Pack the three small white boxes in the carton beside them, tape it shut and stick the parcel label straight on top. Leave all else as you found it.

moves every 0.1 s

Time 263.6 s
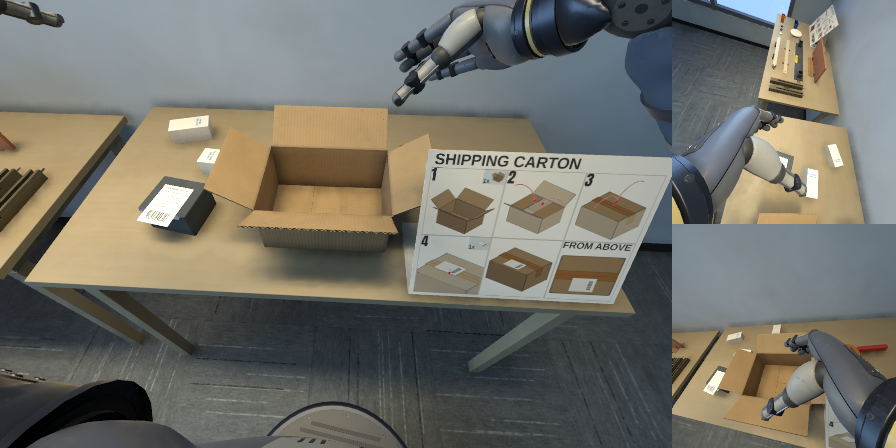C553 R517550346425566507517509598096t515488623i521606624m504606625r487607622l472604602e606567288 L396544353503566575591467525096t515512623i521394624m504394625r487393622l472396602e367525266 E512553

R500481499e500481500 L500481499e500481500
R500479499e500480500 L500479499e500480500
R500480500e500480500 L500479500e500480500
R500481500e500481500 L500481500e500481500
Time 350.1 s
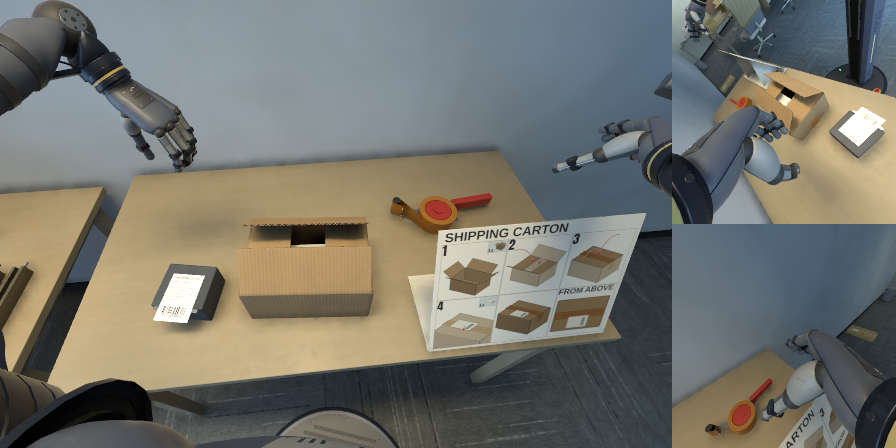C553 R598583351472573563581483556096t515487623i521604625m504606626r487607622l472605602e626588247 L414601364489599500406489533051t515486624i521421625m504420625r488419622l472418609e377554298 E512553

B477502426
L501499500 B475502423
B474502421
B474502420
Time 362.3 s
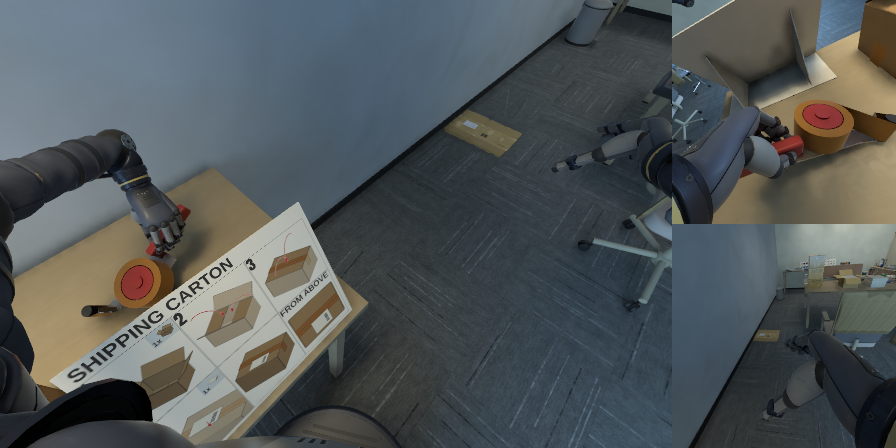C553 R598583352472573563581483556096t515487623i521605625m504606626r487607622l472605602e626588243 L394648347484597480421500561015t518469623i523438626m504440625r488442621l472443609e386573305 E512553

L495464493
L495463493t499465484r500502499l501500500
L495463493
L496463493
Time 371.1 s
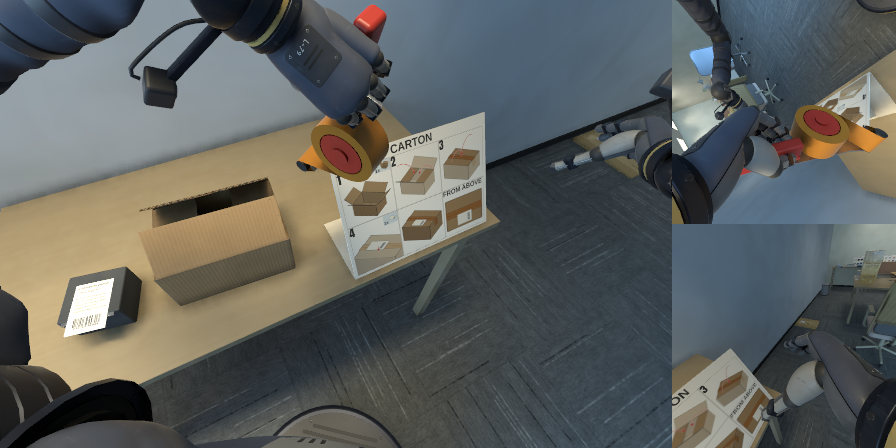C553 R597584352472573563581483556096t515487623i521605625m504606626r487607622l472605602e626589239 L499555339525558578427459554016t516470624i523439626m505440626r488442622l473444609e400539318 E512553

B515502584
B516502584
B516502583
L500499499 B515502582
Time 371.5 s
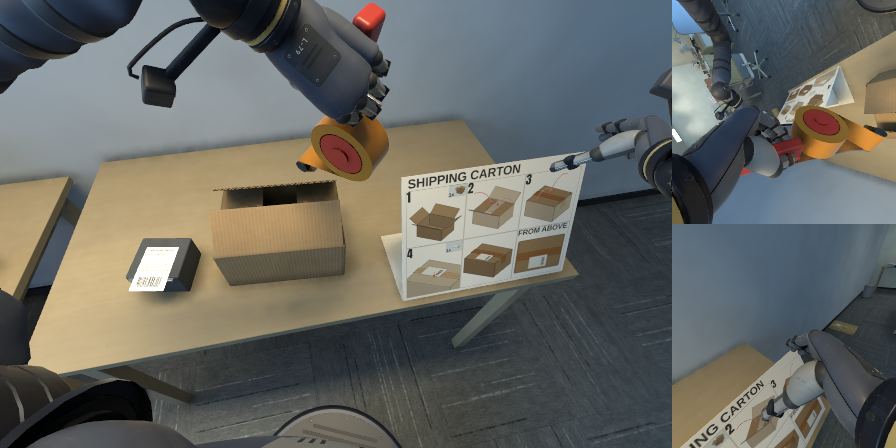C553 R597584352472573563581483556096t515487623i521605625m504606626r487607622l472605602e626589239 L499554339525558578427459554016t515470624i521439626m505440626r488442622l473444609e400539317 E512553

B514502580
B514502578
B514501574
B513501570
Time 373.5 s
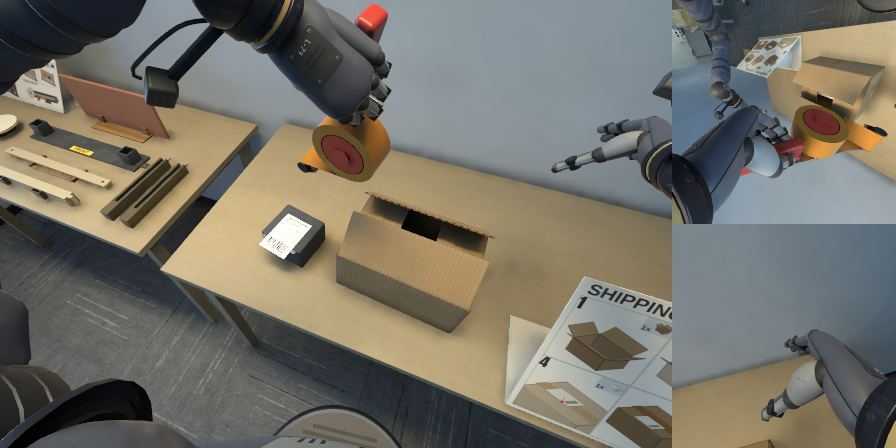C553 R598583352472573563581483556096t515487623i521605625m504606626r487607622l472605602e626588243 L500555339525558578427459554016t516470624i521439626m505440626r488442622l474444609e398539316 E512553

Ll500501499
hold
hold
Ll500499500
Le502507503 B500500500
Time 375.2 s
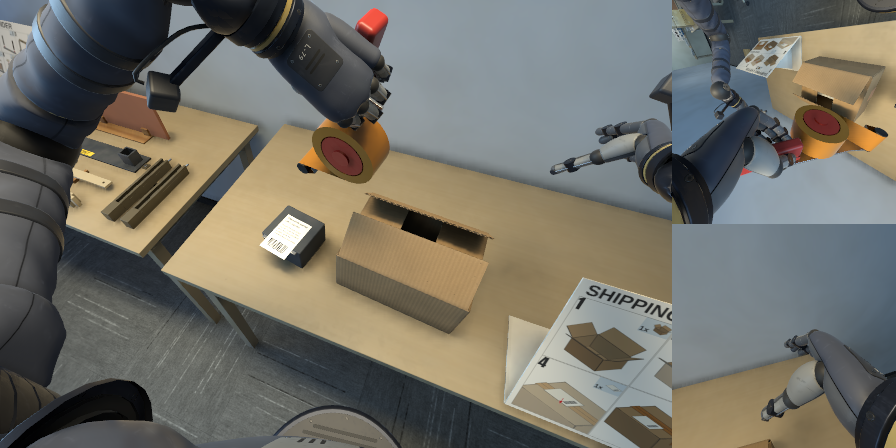C553 R598584352472573563581483556096t515487623i521605625m504606626r487607622l472605602e626589243 L500555339525558578427459554016t515470624i521439626m505440626r488442622l474443609e408558323 E512553

R459487515502497503500
R448494517503496503500
R447506513503496503500
R447514508503495504500e478521522
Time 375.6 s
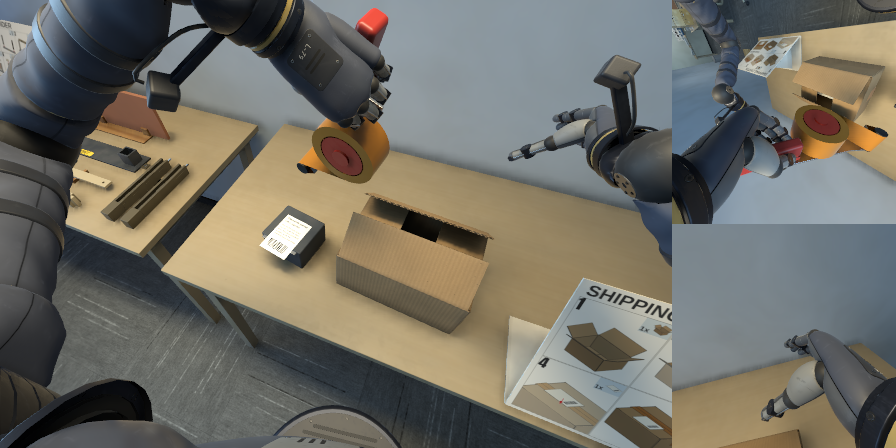C553 R578583357466569564579485559096t515487623i521605625m504607626r487607622l472605602e617596257 L500555339525558578427459554016t515470624i521439626m505440626r488442622l474443609e408558322 E512553

R449519505504495504500e478521516
R450522502504495503500e477523511
R449524500504494503500e476523507
R449526498504494503500e476524502
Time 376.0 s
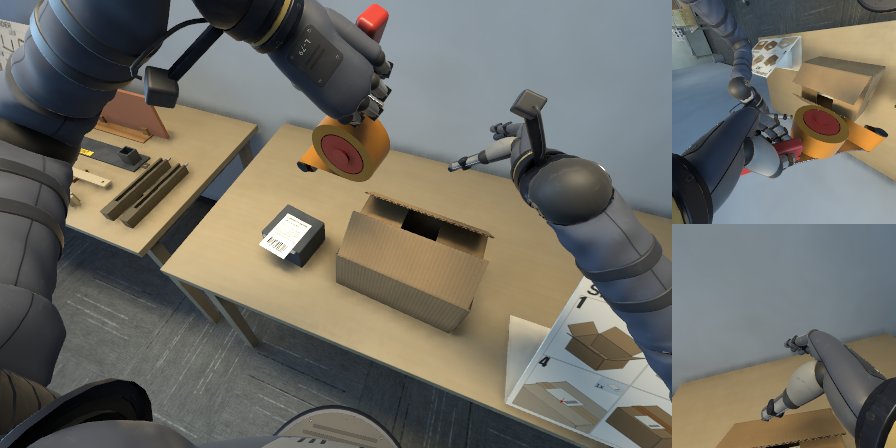C553 R555591359457564564575485565096t515487623i521605625m504607626r487607622l472605602e607604262 L500554339525558578427459554016t515470624i521439626m505440626r488442622l474443609e408558323 E512553

R451528496504494503500e475524498
R454530494504495504500e476524494
R456533493504495504500
R459535493504495503500
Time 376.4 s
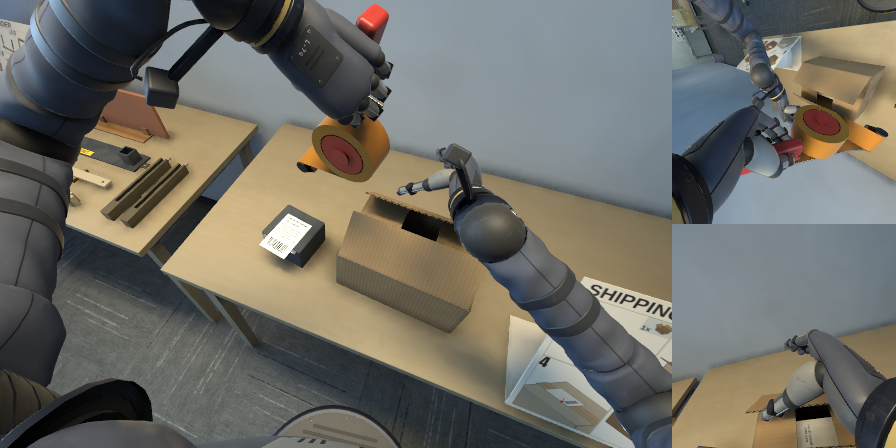C553 R535604357449558564570485569096t515487623i521605625m504607626r487607622l472605602e597615260 L500555339525558578427459554016t515470624i521439626m505440626r488442622l474443609e408558323 E512553

R462537493504495503500 L503499499500500499500
R472539494503496502500e485517483 L522499497496499495500
R483539496502498502500e491512484 L543498496492499492500
R495539498501499501500 L554498495491499490500
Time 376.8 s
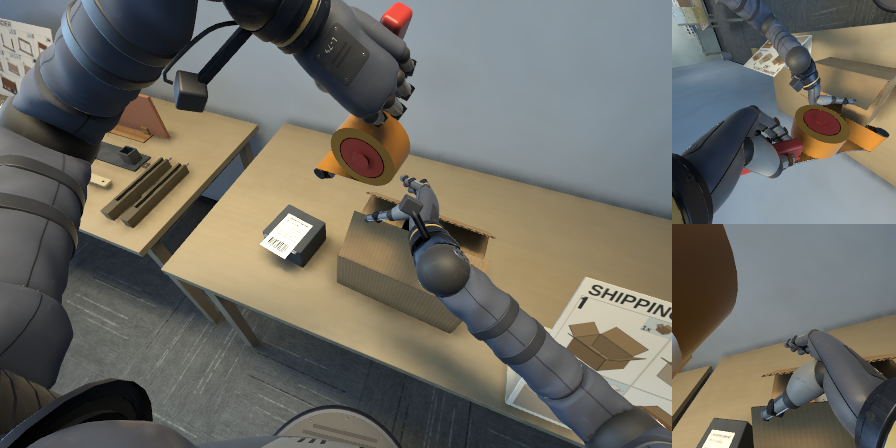C553 R523620355444553564567484572096t515487623i521605625m504607626r487607622l472605602e590623254 L509555339528561574424467556016t515470624i521439626m505440626r488442622l473443609e416558326 E512553

R501539499 L556498495491499489500
R501534499 L554498494491499489500
R499529499 L551498494491499489500
R499525499e496505492 L551498495490499488500
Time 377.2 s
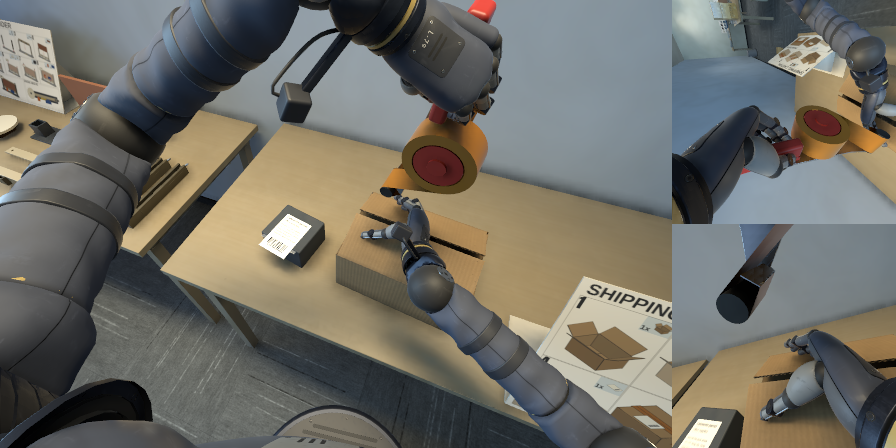C553 R522634355444553563566483573096t517487623i521605625m504607626r487607622l473605602e587626248 L532555336536566566419487557016t515470624i521439625m505440626r488442622l473442609e433561330 E512553

R500520499t498501500l499499501e497503495 L553499495490499488500
R500514500 L553499496491498489500
Rt494500500 L553499497491498489500
Rt492499500r499499500l496498501 L551501497491499489500
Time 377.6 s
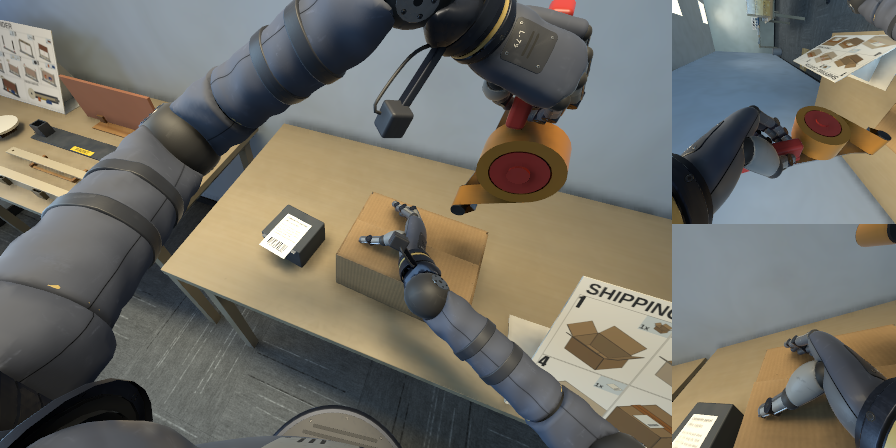C553 R522638355444553564566483573096t520489623i521605625m504607626r488607622l474605601e586626247 L556554334545569557417508556016t515470624i521439625m505440626r488441622l473442609e450565330 E512553

Rt492499499l496498502 L547504497491499489500
Rt491498499l496497502 L538513498493499491500
Rt490498499r499499500l496497502 L528523498495499493500
Rt489497499l496496503 L517535499497500495500
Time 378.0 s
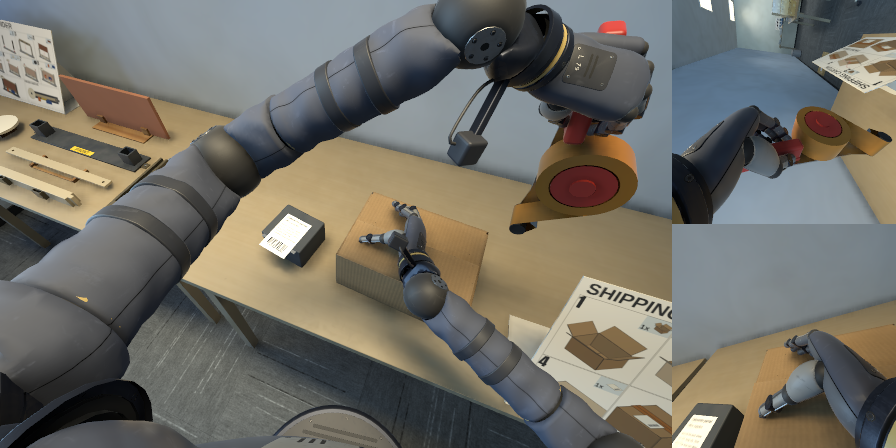C553 R522638355444553564567483572096t519489624i521605625m504607626r488607622l473605602e586626247 L573560333552569551418523553016t514470624i521439625m505440626r488441622l473442609e461572327 E512553

Rt489497498 L509543500498500496500
Rt488497498l495496502 L503549501t505462482r500504499
Rr499500500l495497502 L500552501
Rt489498498 L499554501
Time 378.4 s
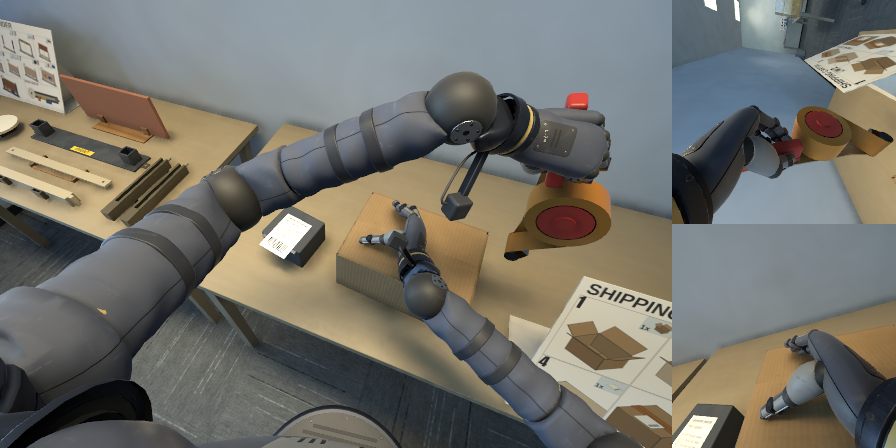C553 R522637355444553564567483572096t517488623i521605625m504607626r487607622l473605602e586627247 L576581333554568550419527552016t514470624i521439625m505440626r487441622l473442609e459586323 E512553

Rt489498498l495495503 L500550500r501506498
Rl495496502 L500530500
Rt489498498 L500510500
Rt489498498
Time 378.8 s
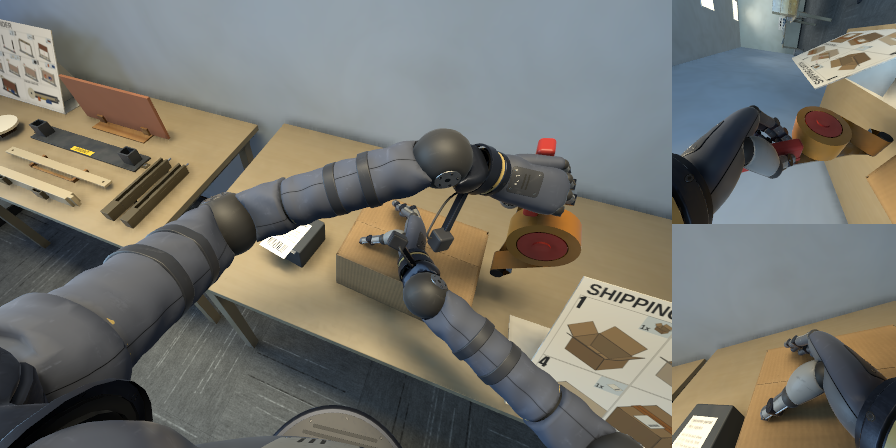C553 R522637355444553564567483572096t516488623i521605625m504607626r487607622l472605602e586627247 L576595333554568550419527552016t515471624i521440625m505440626r488441622l473442609e456593320 E512553

Rr501500500l495498501 L499499500
hold
Rl495498501
Rl495499501 L500499501499500499500
Rl495494503 L500499502
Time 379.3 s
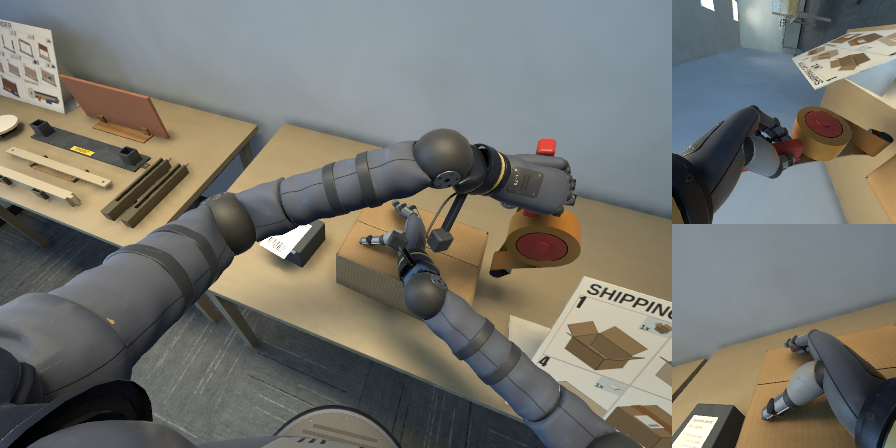C553 R522637355444553564567483572096t515488623i521605625m504607626r488607621l472606601e586627247 L576595333554568549419527552016t515471624i521440625m505440626r488441622l473442609e456593320 E512553

Rl495497502
Rl495495502
Rl495491505
Rl495494503
R501510500l495488506 L498506497
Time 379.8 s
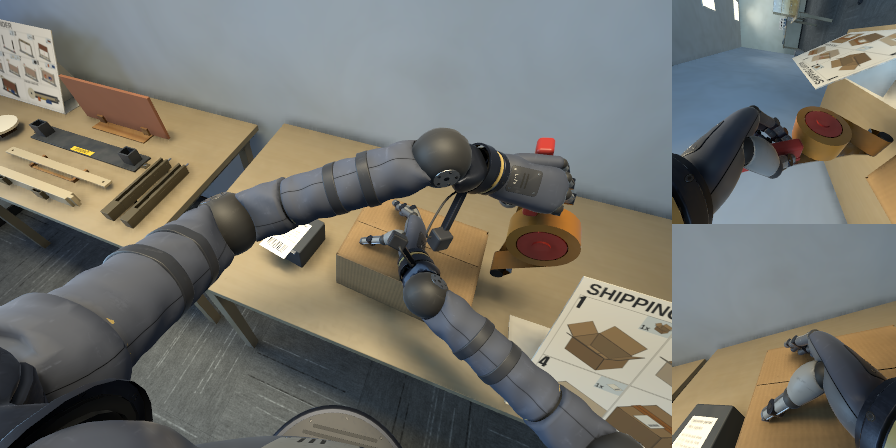C553 R522637355444553564567483572096t515487623i521605625m504607626r488607621l472604602e586627247 L576595333555568549419527552016t515471624i521440625m505440626r488441622l473442609e456593320 E512553

R501515500t491498498l495490505 L495519492499500498500
R501518499l495488506 L490526489
R500518500l495490505 L487523489500499500500
Rt486499498r499500500l494488505 L489515493501499502500
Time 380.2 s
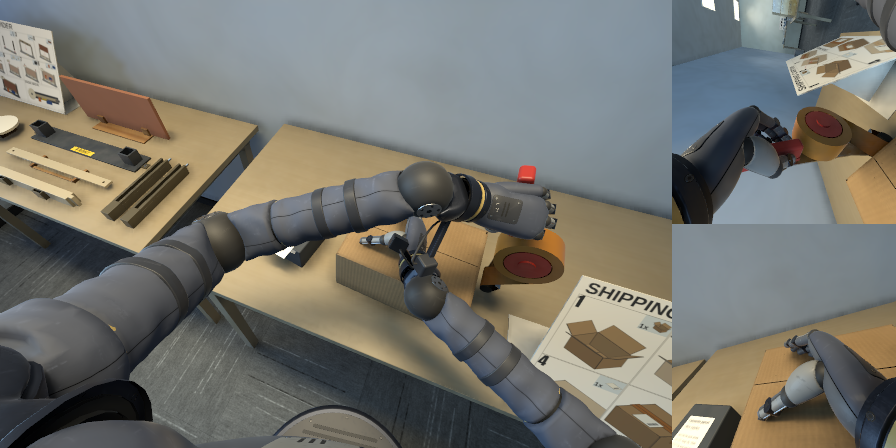C553 R522638355445552565567482572096t520487623i521605625m504607626r489607621l476603602e586627247 L572605328554568550419527552016t515471624i521440625m505440626r488441622l473442609e452600317 E512553

Rt484500498l492488505 L494507497
Rt483500498l491487506
Rt482501498r497500500l491489505
Rt481501498 Lt506462482m499510495
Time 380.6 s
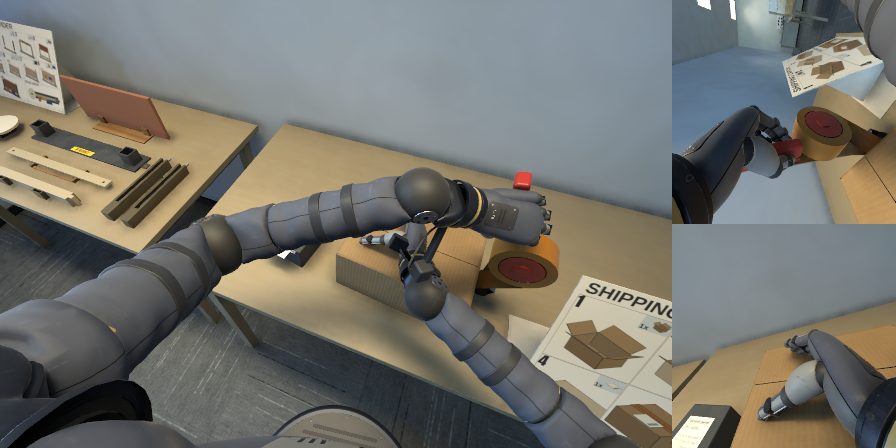C553 R522638355445552565567482572096t520486623i521605625m504607626r489607621l476603602e586627247 L571606327553568550418526552016t515471624i521440625m505440626r488441623l473442609e450601316 E512553

Rl491488505
Rt480502498l491489505 L500500503
Rt479502498r497500501l490488506 L500501504
Rl492490505
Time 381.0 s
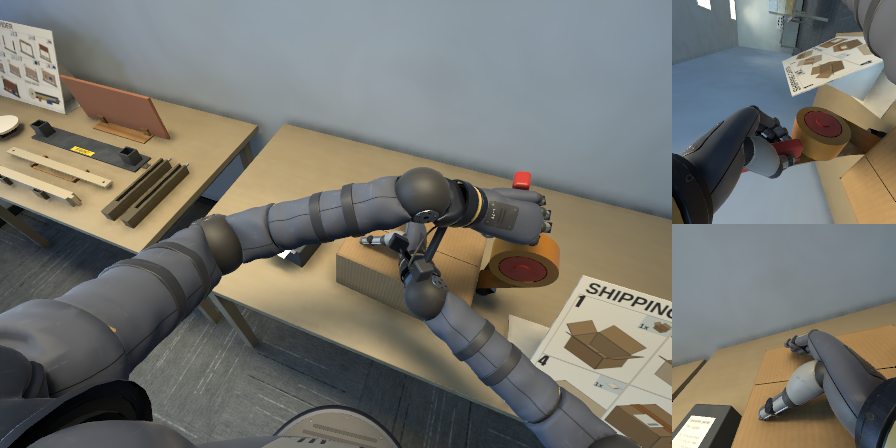C553 R522638355444552565567482572096t518487623i521605625m504607626r488607622l475603602e586627247 L571606328553568550418526552016t515471624i521439625m503440626r488442622l473442609e451601316 E512553

Rt478502497l492489505
Rt479502498r497499500l493488505
Rt478502497l493489505
Rt478503497 L500500503500500500500
R499517500t477503497 L499500504502500505500
L499500504505500511500
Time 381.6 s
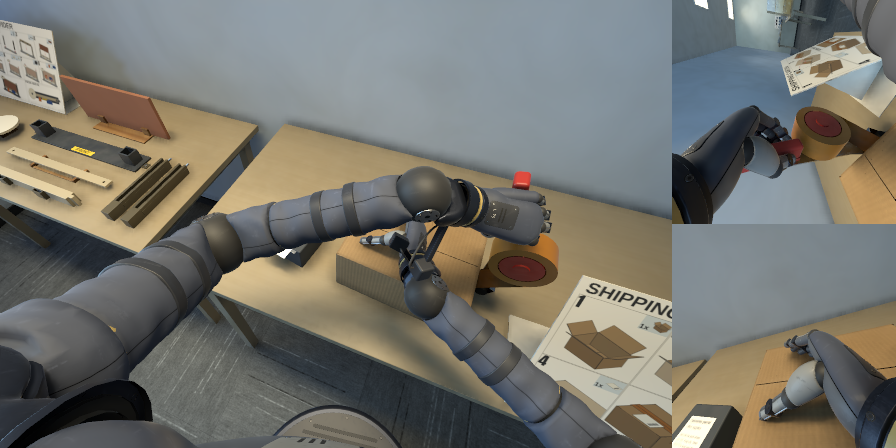C553 R522638355444552565567482572096t517487623i521605625m504607626r488608621l475603602e586627247 L571606328551569551418522552016t515471624i521439625m503440626r488442622l473442609e451600317 E512553

Rt477504497l494489505 L499500504506500514500
Rt476504497 L499501505507501514500m501509496l499501500
Rr497498501 L499501505507501514500
L498501505507500514500t502461482m501506498r500501500
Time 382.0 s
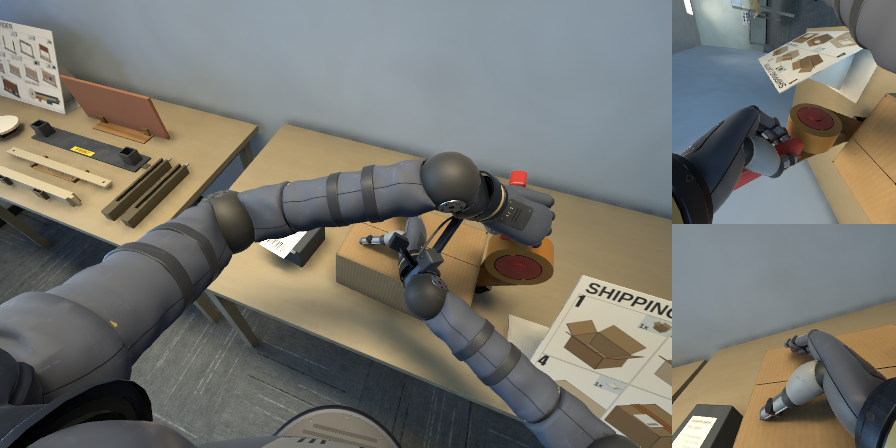C553 R522638355444552565567482572096t517487623i521605625m504607626r488608621l475603602e586627247 L570606329538573558416500554015t519471625i521439625m503443624r488446621l473443609e457591321 E512553

Rr497497501 L498502505507499515500t500461482r500503499l500501500
Rl494489505 L497502506507499514500
Rt476504497 L497502506504499510500t496462483i500527488m501503499r500503499l500501500
Rr497496501
